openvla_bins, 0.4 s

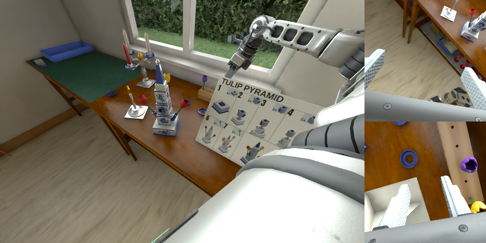R 212 -203 587, -28 54 80, 63 -53 57, 45. L -431 89 -49, 0 -9 100, 99 -10 -1, 110. Base. Head -33 48. Camera 513, 0 -67 -74

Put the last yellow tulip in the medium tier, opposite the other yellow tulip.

198 138 149 142 97 102 105 128 128 128 128 128 128 255 128 128 128 128 128
